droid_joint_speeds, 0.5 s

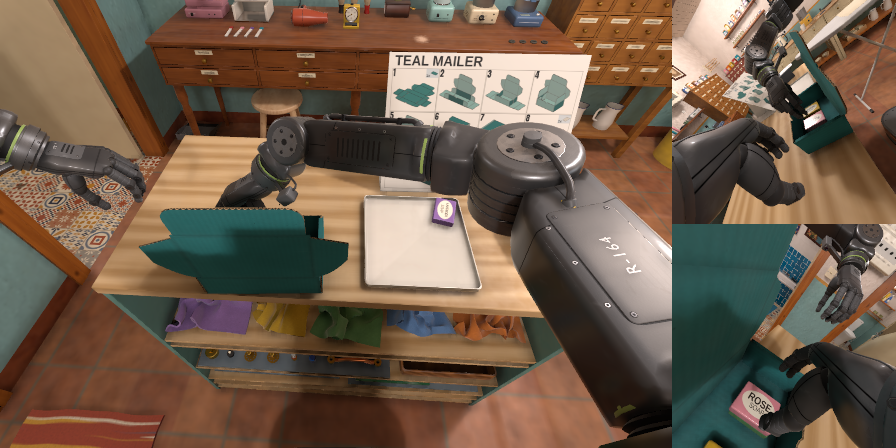R joints 87 2 -100 68 120 -47 -34, 491 165 929, -13 6 -99, 2 100 5, 56, tips 13 5 105, 20 74 106, 5 74 106, -8 33 55, -18 33 50. L joints 86 73 -88 81 132 -72 -74, 504 363 992, 4 -13 -99, -27 95 -14, 41, tips 13 -13 104, 18 -67 105, 4 -67 105, -11 -67 102, -23 -68 91. Torso joints 709. Base. Head 0 50. Camera 131 2 1375, 64 0 -77, 0 -100 0

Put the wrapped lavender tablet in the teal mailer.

[0.01, 0.00, -0.02, 0.00, 0.03, 0.01, -0.01, 0.30, 0.000, 0.000, 0.000, 0.000, 0.000, 0.000, 0.000, 0.000, 0.000, 0.000, 0.000, 0.000, 0.000, 0.000, 0.000, -0.01, 0.00, 0.00, 0.00, 0.00, 0.01, -0.01, 0.48, 0.000, 0.000, 0.000, 0.000, 0.000, 0.000, 0.000, 0.000, 0.000, 0.000, 0.000, 0.000, 0.000, 0.000, 0.000, 0.003, 0.000, 0.000, 0.000, 0.00, 0.00]
